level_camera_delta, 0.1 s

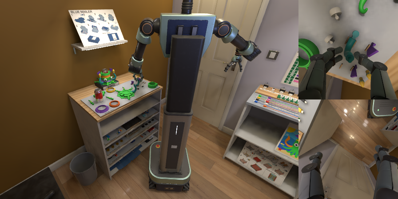R 834 547 1403, 0 100 0, -100 0 5, 126, tips 0 -75 146, 12 74 147, -12 74 147. L -110 695 1464, 1 100 0, -94 1 33, 27, tips 0 23 146, 12 -21 147, -12 -22 147. Base. Camera 1625, 1 54 84, 100 -1 0

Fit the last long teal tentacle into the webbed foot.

R500500500500500500500 L500509501500500500501t500500500i500500500m500499500 B500500500
